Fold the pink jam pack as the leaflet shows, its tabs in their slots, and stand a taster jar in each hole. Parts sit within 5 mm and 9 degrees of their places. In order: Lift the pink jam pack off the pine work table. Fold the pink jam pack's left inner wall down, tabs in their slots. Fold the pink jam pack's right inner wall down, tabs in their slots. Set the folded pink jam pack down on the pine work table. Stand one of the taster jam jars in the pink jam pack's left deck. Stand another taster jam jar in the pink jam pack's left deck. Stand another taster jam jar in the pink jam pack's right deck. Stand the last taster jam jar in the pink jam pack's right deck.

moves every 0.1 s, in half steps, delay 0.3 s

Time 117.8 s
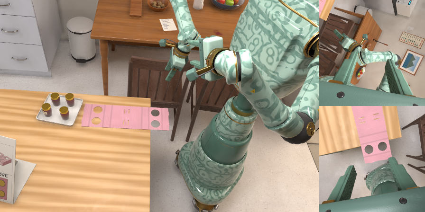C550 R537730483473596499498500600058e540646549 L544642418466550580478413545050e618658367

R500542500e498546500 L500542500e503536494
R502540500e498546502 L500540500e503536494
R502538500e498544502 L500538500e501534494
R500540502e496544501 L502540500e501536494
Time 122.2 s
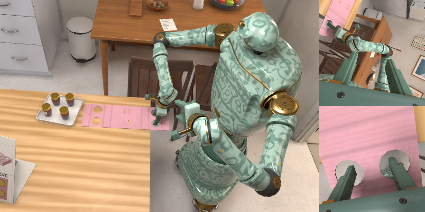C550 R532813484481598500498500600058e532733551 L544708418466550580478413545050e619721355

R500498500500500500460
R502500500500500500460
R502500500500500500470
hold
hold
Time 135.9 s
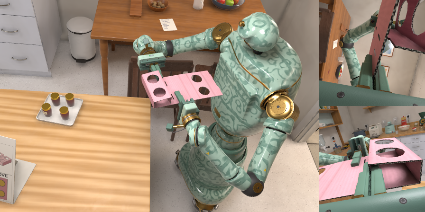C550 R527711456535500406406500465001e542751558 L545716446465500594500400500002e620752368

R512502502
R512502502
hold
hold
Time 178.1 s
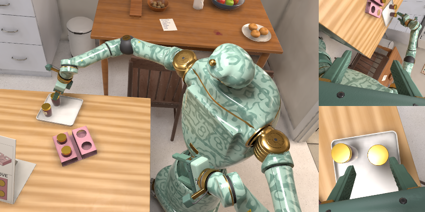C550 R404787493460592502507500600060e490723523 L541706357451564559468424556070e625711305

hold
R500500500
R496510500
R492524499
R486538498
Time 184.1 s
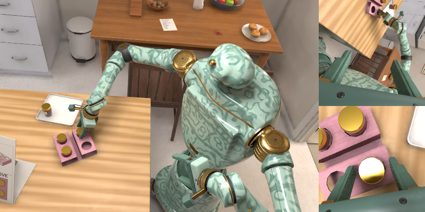C550 R441796445461591487469500595060e488729517 L541706357451564559468424556070e625711305

R398488579500520500500
R388496586500522500500e495492491
R388496586499522502500
R394496582501520503500
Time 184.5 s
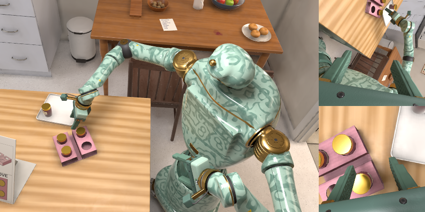C550 R429788453460591490476500597060e489725519 L541706357451564559468424556070e625711305

R411498569501516503500
R435500551501512503500
R462498530501508503500
R486498512
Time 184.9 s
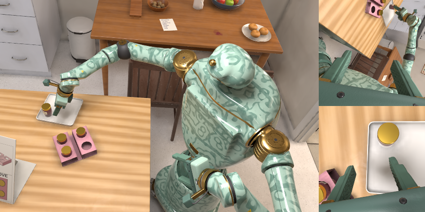C550 R406787471460591496491500600060e486725515 L541706357451564559468424556070e625711305

hold
hold
R500500500
R500502500
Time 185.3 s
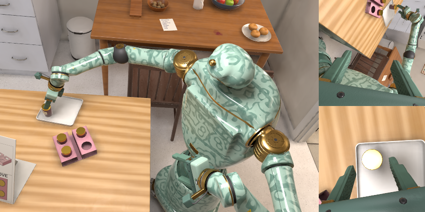C550 R397787478459591499497500600060e484725509 L541706357451564559468424556070e625711305

R496512498
R492524499
R487538499
R483544499
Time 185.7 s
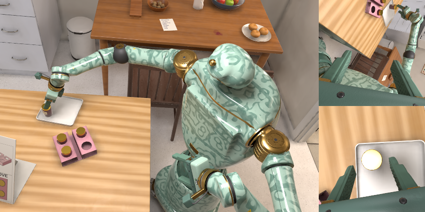C550 R397787478458591499498500600060e484725509 L541706357451564559468424556070e625711305

R485538500
R489526500
R496512500
R498502499
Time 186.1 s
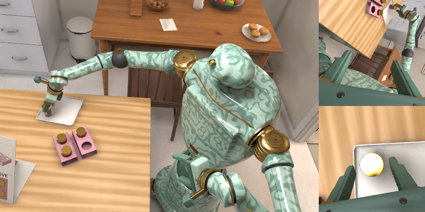C550 R394795478459591499497500600060e483729503 L541706357451564559468424556070e625711305

R499498502
hold
R502498501500500500460
R502498501500500500460
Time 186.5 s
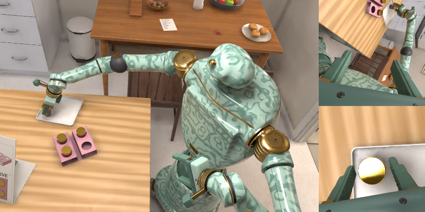C550 R393798478459591499497500600060e482731500 L541706357451564559468424556070e625711305

R500498500500500500460
R500500500500500500490
R500496500499500502490
R501484503499500502490
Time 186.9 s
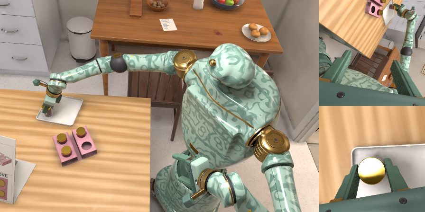C550 R393798478458591499497500600043e482731500 L541706357451564559468424556070e625711305

R501466503
R503438499
R503418497
R517416485500496500500
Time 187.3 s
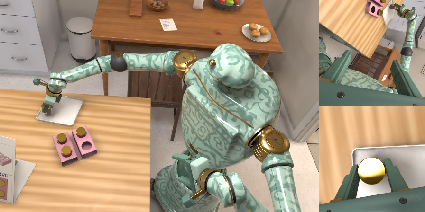C550 R392797478458591499497500600043e483730501 L541706357451564559468424556070e625711305

R536432472501492498500
R558458450501488498500
R579480431498482499500
R592498419498478499500
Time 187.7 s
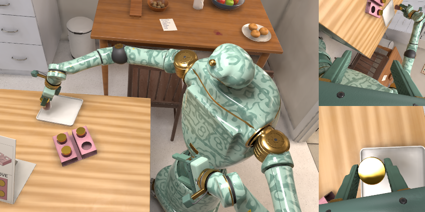C550 R394783477458591498497500600043e483724507 L541706357451564559468424556070e625711305

R598504415500478500500
R601508414501478498500
R600508412499478497500
R602508412499476497500
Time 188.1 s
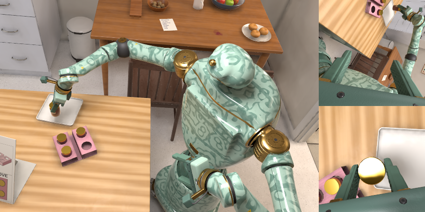C550 R411778461458591493483500599043e486721515 L541706357451564559468424556070e625711305

R601506414500476500500
R596506416500478500500
R588506424499482497500e487506469
R567504443499486497500
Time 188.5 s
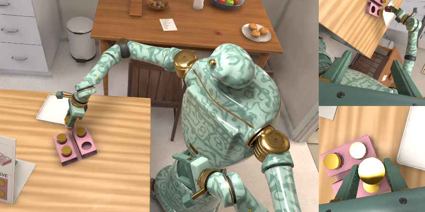C550 R432779443460591486467500594043e486722516 L541706357451564559468424556070e625711305

R543502464500490500500
R523500481500494500500
hold
hold
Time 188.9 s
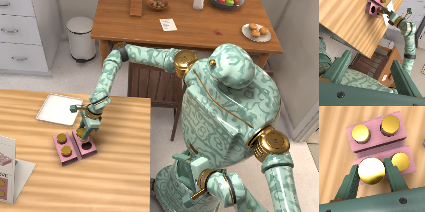C550 R448780430462591482456500590043e484724511 L541706357451564559468424556070e625711305

hold
R500516500
R500532500
R500538500
R500536500
